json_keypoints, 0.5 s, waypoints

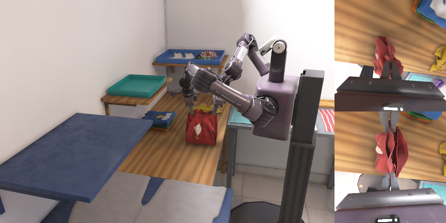R 371 -8 972, 25 -7 -97, 41 -89 17, 3. L 491 36 972, -8 -22 -97, 41 -89 17, 5. Base. Camera -105 1452 1624, 44 -81 -39, -89 -46 -3
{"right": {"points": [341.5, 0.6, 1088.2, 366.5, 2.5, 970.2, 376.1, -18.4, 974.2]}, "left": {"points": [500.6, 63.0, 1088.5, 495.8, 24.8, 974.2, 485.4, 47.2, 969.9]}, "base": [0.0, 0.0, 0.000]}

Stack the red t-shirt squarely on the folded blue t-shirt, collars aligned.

{"right": {"points": [343.5, -36.3, 1115.5, 383.3, -40.0, 1001.8, 397.7, -54.8, 1009.5]}, "left": {"points": [471.2, 71.5, 1116.7, 495.3, 21.1, 1009.8, 479.0, 37.7, 1001.1]}}
